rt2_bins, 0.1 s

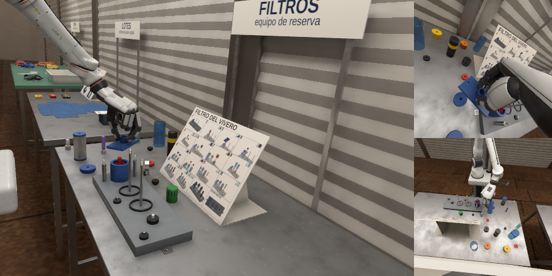R 543 175 146, 1 1 -100, 87 -49 0, 17, tips 21 47 176, 34 86 178, 9 85 177, -14 61 80, -31 59 72. Base. Camera 196 -915 507, 53 79 -29, 84 -53 9

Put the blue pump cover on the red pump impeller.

0 125 120 130 128 127 113 250 128 128 128 128 128 128 128 128 128 128 128 128 128 128 128 128 128 128
